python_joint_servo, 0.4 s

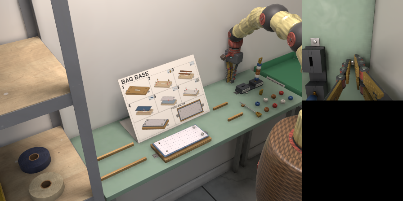R joints 49 62 20 44 0 53 63, 550 -594 20, 0 0 -100, 93 -37 0, 10. Torso joints 338. Base. Camera 42 965 975, 47 -68 -57, -84 -54 -4
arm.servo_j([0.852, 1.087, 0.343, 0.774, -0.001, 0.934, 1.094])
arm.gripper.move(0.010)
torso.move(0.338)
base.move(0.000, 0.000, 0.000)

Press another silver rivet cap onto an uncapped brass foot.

arm.servo_j([0.850, 1.047, 0.349, 0.799, -0.001, 0.943, 1.095])
arm.gripper.move(0.000)
